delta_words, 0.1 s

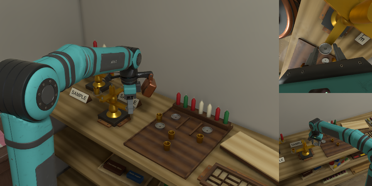R -50 683 1040, 0 100 0, -9 0 100, 49. Camera 782, -1 51 86, 100 2 0

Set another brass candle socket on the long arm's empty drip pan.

R right 5 up 16 near 3 ccw 1
